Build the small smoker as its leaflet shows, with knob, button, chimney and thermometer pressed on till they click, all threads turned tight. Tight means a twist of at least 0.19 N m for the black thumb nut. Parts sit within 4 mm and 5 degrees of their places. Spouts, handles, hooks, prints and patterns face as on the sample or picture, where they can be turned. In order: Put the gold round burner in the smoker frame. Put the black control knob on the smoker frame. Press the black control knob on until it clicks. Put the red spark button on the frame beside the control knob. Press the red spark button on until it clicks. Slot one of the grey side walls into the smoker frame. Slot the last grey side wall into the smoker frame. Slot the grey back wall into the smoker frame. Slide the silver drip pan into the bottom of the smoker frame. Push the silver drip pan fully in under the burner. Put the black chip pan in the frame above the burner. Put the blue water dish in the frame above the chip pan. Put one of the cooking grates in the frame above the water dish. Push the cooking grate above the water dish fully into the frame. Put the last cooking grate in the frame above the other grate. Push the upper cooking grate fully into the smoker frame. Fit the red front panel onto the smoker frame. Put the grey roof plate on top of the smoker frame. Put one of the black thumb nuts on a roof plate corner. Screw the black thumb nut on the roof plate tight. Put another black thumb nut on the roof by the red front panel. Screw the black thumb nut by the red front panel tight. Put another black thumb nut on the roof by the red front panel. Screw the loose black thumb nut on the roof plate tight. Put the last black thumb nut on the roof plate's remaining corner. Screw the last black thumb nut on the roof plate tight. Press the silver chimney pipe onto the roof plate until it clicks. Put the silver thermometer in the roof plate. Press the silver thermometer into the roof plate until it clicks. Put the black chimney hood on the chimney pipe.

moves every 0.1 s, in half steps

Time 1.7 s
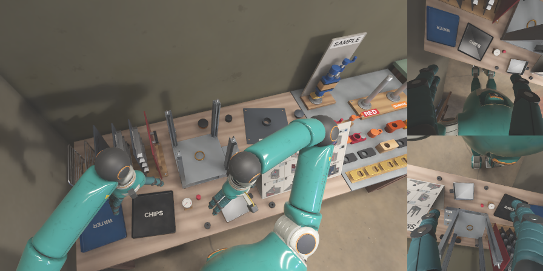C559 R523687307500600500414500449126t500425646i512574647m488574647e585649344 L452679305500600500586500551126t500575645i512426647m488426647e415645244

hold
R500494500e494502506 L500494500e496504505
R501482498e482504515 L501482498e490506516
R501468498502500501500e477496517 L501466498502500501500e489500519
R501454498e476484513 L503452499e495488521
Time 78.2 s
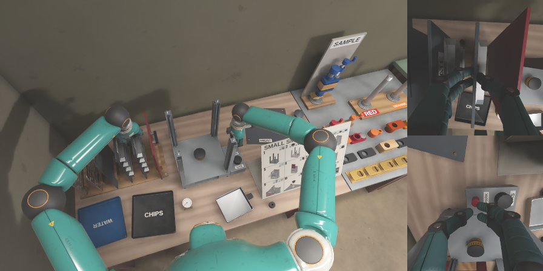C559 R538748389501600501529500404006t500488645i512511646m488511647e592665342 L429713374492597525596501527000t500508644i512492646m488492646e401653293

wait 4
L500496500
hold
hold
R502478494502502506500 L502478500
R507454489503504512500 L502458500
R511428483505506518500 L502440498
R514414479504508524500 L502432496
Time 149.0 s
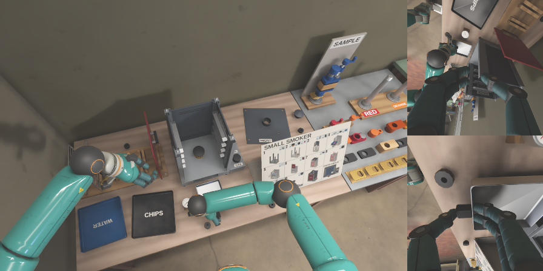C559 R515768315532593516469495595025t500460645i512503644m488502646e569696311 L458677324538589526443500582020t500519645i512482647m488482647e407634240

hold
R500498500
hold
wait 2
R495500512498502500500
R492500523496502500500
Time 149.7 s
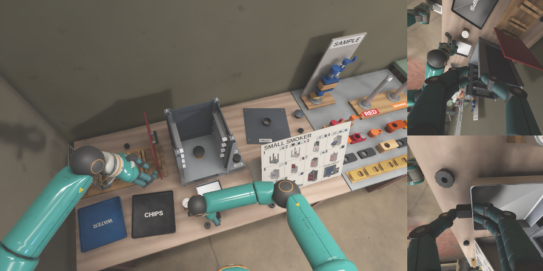C559 R515768316533593515469496595025t500460645i512503644m488502646e568696311 L458677324538589527443500582020t500519645i512482647m488482647e407634240

R492498525
R492498521
R492500521500500498500
R494500522
R494498520e492490501
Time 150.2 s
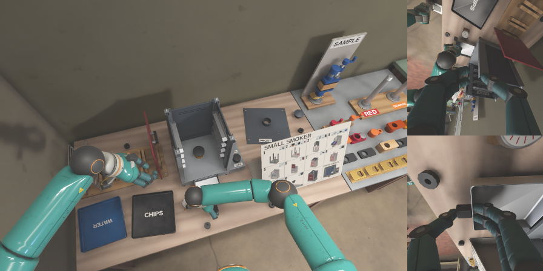C559 R513768322534593513470498595025t500460645i512503644m488502646e566695311 L458677324538589527443500582020t500519645i512482647m488482647e407634240

R495498516e494490501
R497498510
R497498506
hold
hold
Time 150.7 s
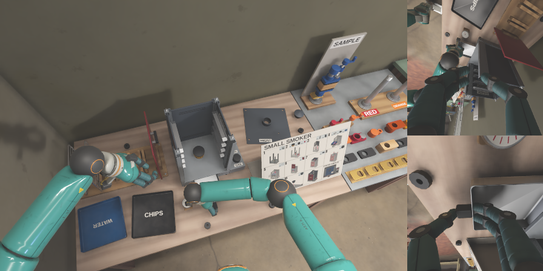C559 R512768324534593513470498595025t500460645i512503644m488502646e564694311 L458677324538588527443500582020t500519645i512482647m488482647e407634240

R500500500
hold
Ri500478486m500474482
hold
R500498502
R495498514500502502500
R489496529
R486496541
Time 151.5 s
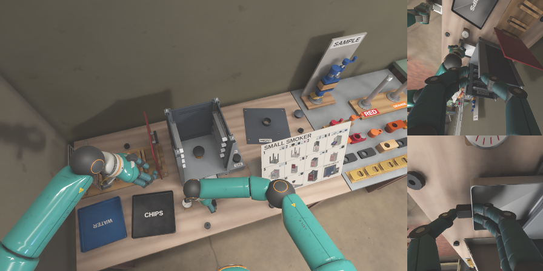C559 R511768329533593512471498596025t500460645i512503644m488502645e563694311 L458677324538589527443500582020t500519645i512482647m488482647e407634240

R486498549
R486500547
R486502541
R489502537
R491504529t500527494i500483490m500479488
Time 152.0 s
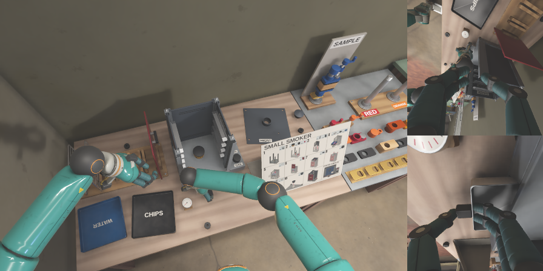C559 R508768340534593512471498596025t500460645i512503644m488502645e556693308 L458677324538589527443500582020t500519645i512482647m488482647e407634240

R497502516t500510499i500494497m500493496
R499500506t500499500i500501500m500501500
R500498502t500498500i500502500m500502500
R500500500500500500500t500497500i500502500m500502500
hold
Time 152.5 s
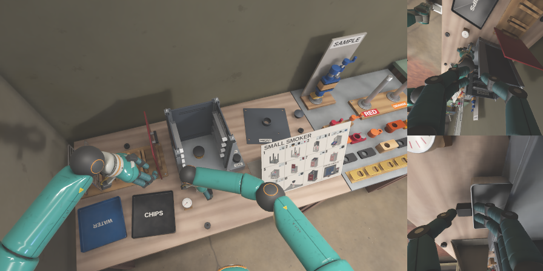C559 R507769341533593512470498596032t500457645i512506645m488505646e555693308 L458677324538588527443500582020t500519645i512482647m488482647e407634240

Ri500501500
R500500500t500501500i500506500m500506500
R500500500502500500500t500504500i500515501m500513500
R500498498510500503500t500507501i500516502m500518501
R500496496520500506500t500507501i500512502
R502494496525500508500t500506500i500507501m500508500
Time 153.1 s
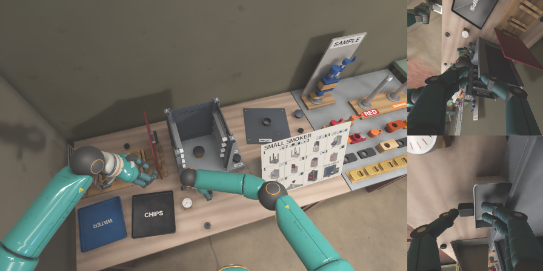C559 R507768341532593517470493595041t500461645i512519646m488519647e558693309 L458677324538588527443500582020t500519645i512482647m488482647e407634240

R502494496529500509500t500499500i500509500m500507500e529490513
R503494494529500509500i500506500
R501492494529500509500t500497500m500504500
R503494494529500509500t500501500
R500492496531500509500t500495500i500508500m500509500
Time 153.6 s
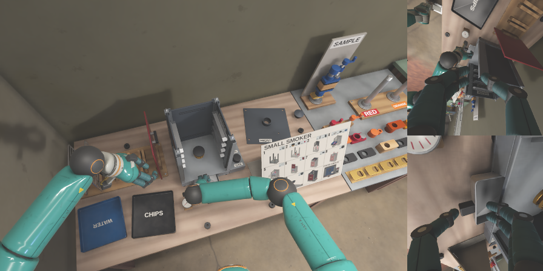C559 R507766340524588542472465589050t500462646i512528646m488528647e564691312 L458677324538588527443500582020t500519645i512482647m488482647e407634240

R500492500531500509500i500510500m500510500
R497492506529500509500t500497500m500508500
R494492522522500506500t500502500
R491492535516502503500t500504500
R488492543510500503500e486490501
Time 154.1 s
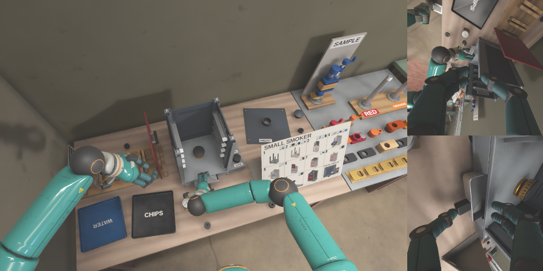C559 R506764344518576562475443578062t500459646i512537646m488538647e565692311 L458677324538588527443500582020t500519645i512482647m488482647e407634240

R486496541506500503500
R488496539t500501500
R491500531
R494498522
R496502518
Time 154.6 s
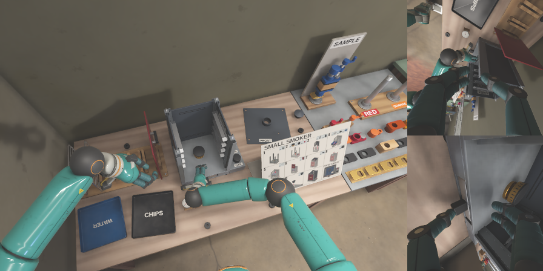C559 R504763352518575564476440576066t500455645i512538646m488538647e562691311 L458677323538588527443500582020t500519645i512482647m488482647e407634240

Rt500508500
R497502514t500510500
R499502512504500500500t500512500
Rt500514500
Rt500515500
Rt500516500
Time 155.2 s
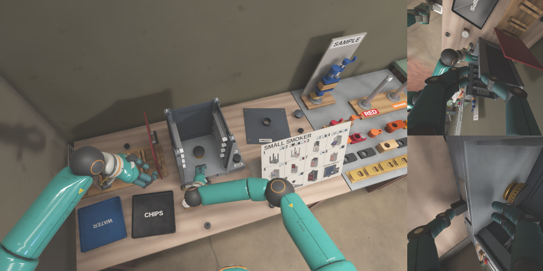C559 R504763352519575563475441577066t500455645i512538646m488538647e562691311 L458677324538588527443500582020t500519645i512482647m488482647e407634240

Rt500517499
Rt500517499
R499496514t500518499 L498504502i500501500m500501500
R502482502t500519499 L496522496500502504500t500497499i500503499m500504499
R507460489t500519498 L495544486499506508500t500501500i500501500m500501500
R512436481t500518498 L494566473499510512500t500499501
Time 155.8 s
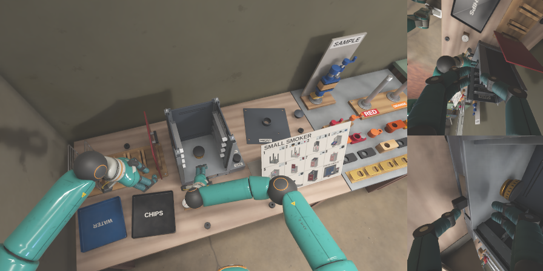C559 R504757350518574565476440576051t500470645i512538646m488538647e564689312 L457683322535590525446498584017t500519645i512484646m488484646e406635239

R520424478t500508499e530454519 L493584465497514514500t500500501e489512489
R547428472t500492501e550452521 L491594461497514516500
R573432474t500488501e572454521 L492596459496514518500
R584436477t500489501e583458516 L494596457496516518500
R584438479e583458510 L494598459494516518500
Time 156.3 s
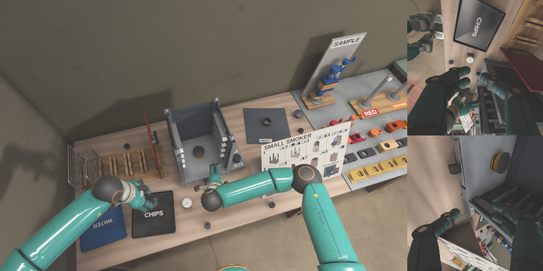C559 R520739344517574565476439576058t500463645i512538646m488538647e579677317 L455709311524595518459493591017t500518646i512483647m488484647e403639237

R584434485e586454504 L492596459495516516500
R585432492e587452496 L492596459495516516500
R584432500e587450490 L492596459495516516500
R581432509e588448484 L494596459495516516500
R581434519e586450478 L494598459493516515500
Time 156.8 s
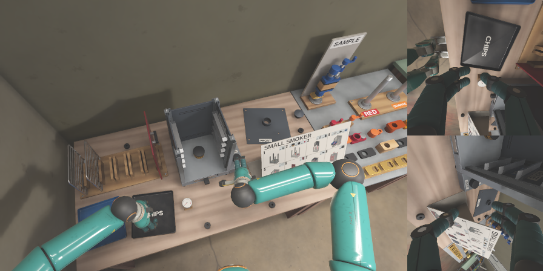C559 R542721344517574565476439576060t500461646i512538646m488538647e603664315 L453735300512599511474493596017t500518646i512483647m488484647e402646240

R578430529e585450470 L491594461493516515500
R573432541e577454465 L491592461493514515500
R566436552 L493588463495514514500
R554444565 L495570469495512512500
R542452570 L496546480495508508500
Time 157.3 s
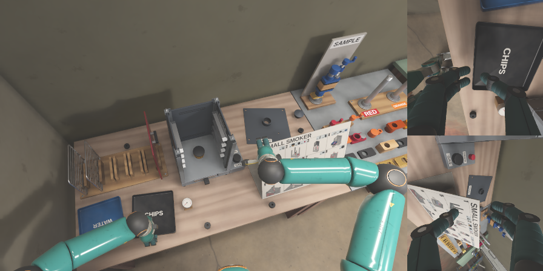C559 R560704357518574564476440576060t500461646i512538646m488538647e622653307 L451757290501600504487496599017t500518646i512483647m488484647e404655246

R527466561 L497524490498504504500
R514482545 L498510496
R504490526 L500502500
R499496510
hold
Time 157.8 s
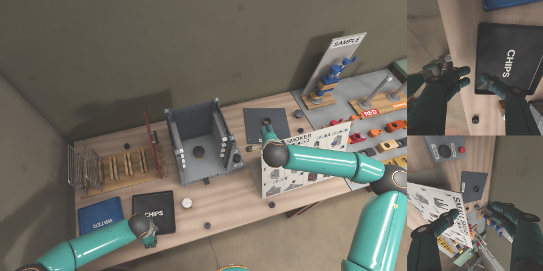C559 R563700365518574564476440576060t500461646i512538646m488538647e623652306 L450759289500600503488497599017t500518646i512483647m488484647e404657247

hold
hold
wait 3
L498514502t500499500m500501500
L496530504t500494498i500504499m500504499
L496540504t500497500i500502500m500502500
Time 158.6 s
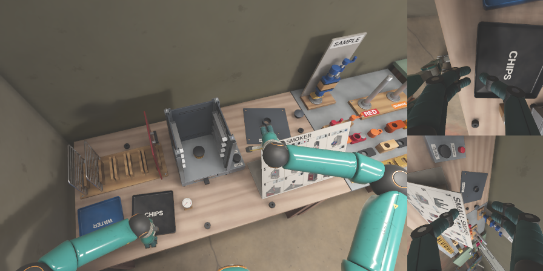C559 R563700365518574564476440576060t500461646i512538646m488538647e623652306 L450762290500600503488497599015t500516645i512484647m488485647e405659248

L495538506t500493497i500506498m500505498
L498538502t500501500i500499500m500499500
L500536502t500502501i500500501m500499501
L500532500
L500526500e507512511
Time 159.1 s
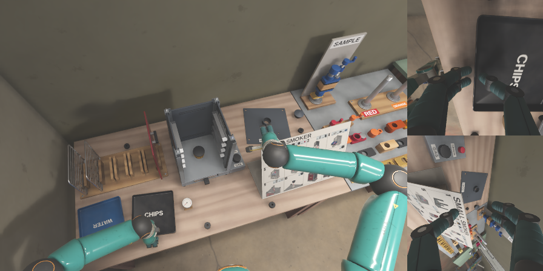C559 R563700365518574564476440576060t500461646i512538646m488538647e623652306 L450773290500600503488497599012t500515645i512486647m488485647e406666251

L498516500
hold
L500504498
Lt500497501i500505500m500505500
Lt500496501i500506500m500506500
Li500506499m500506499
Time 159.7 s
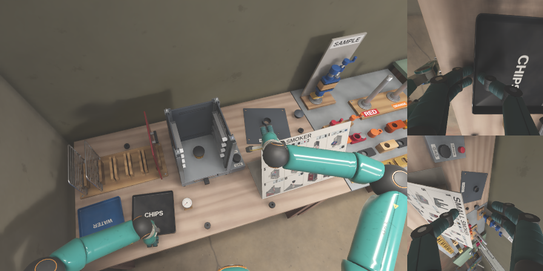C559 R563700365518574564476440576060t500461646i512538646m488538647e623652306 L449774291500600504488496599006t500512646i512489647m488489647e406666251

Lt500495500i500502499
Lt500494499m500501499
Lt500494499
Lt500489494i500511495m500511495
Lt500478487i500521490m500521490
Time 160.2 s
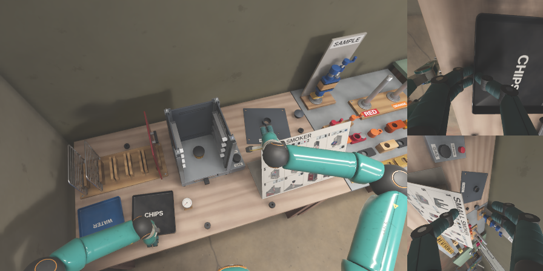C559 R563700365518574564476440576060t500461646i512538646m488538647e623652306 L449774291500600504488496599001t500507645i512489647m488489647e406666251

Lt500471479i500528485m500527485
Lm500526486
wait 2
R497502492497494508500 L498494498508500503500t500472481
R494504481493488515500 L498488496520500504500
R491506471488484521500 L500478496530500505500
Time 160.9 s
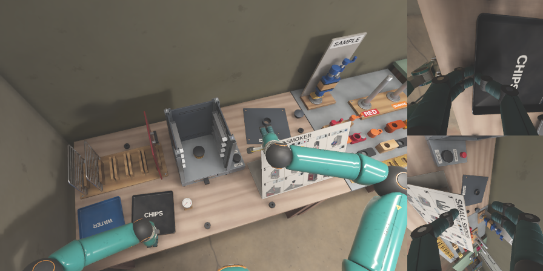C559 R562700364512577563476440577060t500461646i512538646m488538647e626652304 L449773290499599510488490599000t500506644i512492646m488492646e405666250

R489510467486482525500 L503472494534500503500
R487510467486480527500 L502458496532500503500
R487510467485480529500 L504448496526500502500
R487510467485480529500e541494464 L512442499t500469478i500524487m500524487e492472481
R487510467486480527500 L526442498506500501500e504468500
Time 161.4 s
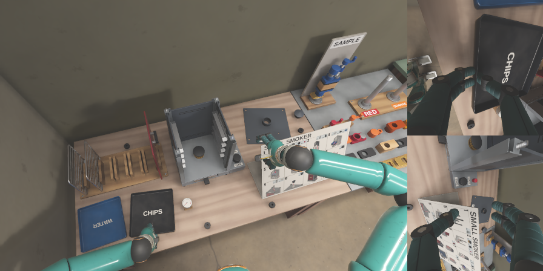C559 R558703355481583552477445580060t500461646i512538646m488538647e638652295 L450762290497595532488467594000t500508645i512493646m488493646e400663241

R487510467486480527500 L556448497e520480528
R487510467485480529500 L583456497502498500500e533492553
R487512467483480529500 L596462501500494500500e550502573
R487510467484480527500 L598462505500490500500e561502580
R487510469486480527500 L600464509502490500500e571502581
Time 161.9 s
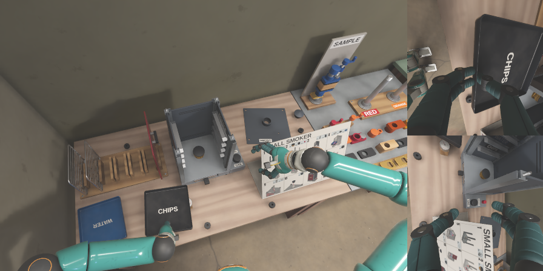C559 R553706345453581535475450583060t500461646i512538646m488538647e645652287 L471750290495595532484468593000t500508645i512493646m488493646e410660255

R487512469486480527500 L599466511502490500500e581502578
R487510467486480527500 L601468515502488500500e588498574
R487512469486480527500 L601472517502488500500e594498567
R488510475488484523500 L601474521502492500500e595500559
R492504481492488517500 L598474525504496500500e594498549
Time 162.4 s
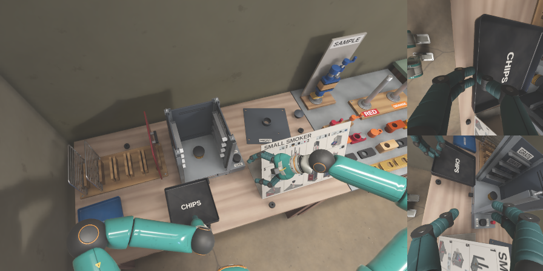C559 R549708337430570515472454584060t500461646i512538646m488538647e649654283 L498742294491595532475467591000t500508645i512493646m488493646e433660274

R495506488495492510500 L596480529e591500540
L590482530e586500530
R498500498 L570490524e566502520
L545496518e543502512
L523496512
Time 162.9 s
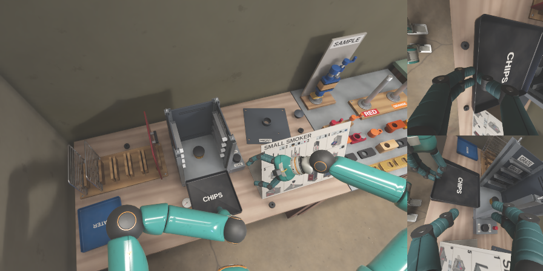C559 R549709335427567511471454584060t500461646i512538646m488538647e649655283 L518739300491594532475467591000t500508645i512493646m488493646e452660281

L510496505
Lt500468477m500523488
hold
hold
hold
hold
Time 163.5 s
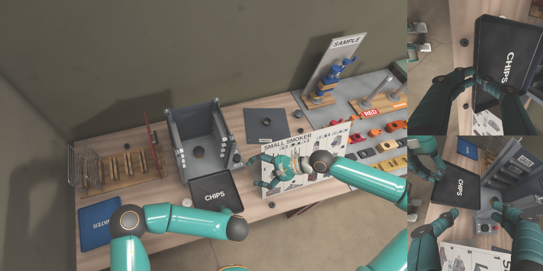C559 R548709335427567511471454584060t500461646i512538646m488538647e649655283 L520739301491594532475467591000t500508645i512493646m488493646e453660281

L497502512504498502500
L494504522508498503500
L494504526508498501500
L492502525506498501500
L492500527
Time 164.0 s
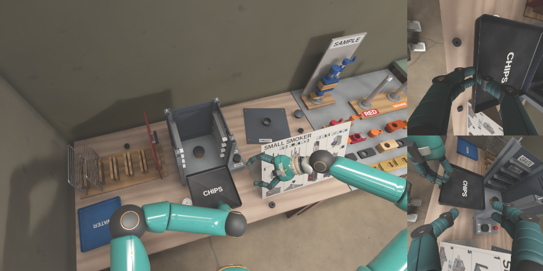C559 R548709335427567511471454584060t500461646i512538646m488538647e649655283 L518740307490593535474463589000t500508645i512493646m488493646e453661281

L491500531504500500500
L489500537
L488500539
L489498537
L491498531
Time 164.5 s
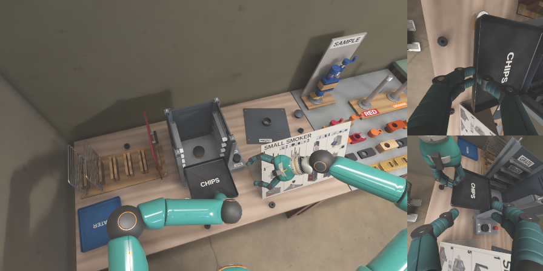C559 R548709335427567511471454584060t500461646i512538646m488538647e649655283 L516740315490593536474463589000t500508645i512493646m488493646e451662281

L494498520
L497498508
hold
Lt500468476i500523488m500522488
hold
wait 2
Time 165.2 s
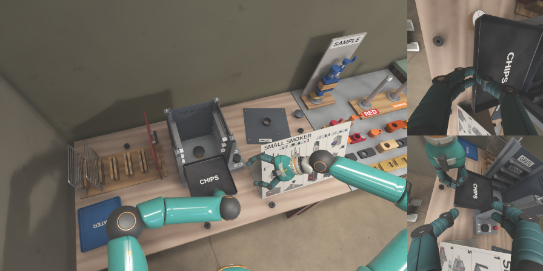C559 R548709335427567511471454584060t500461646i512538646m488538647e649655283 L515740318490593536474463589000t500508645i512493646m488493646e451662281

L497498514
L493498530
L488500543e504498500
L485500551e504498500
L483498559e504502502
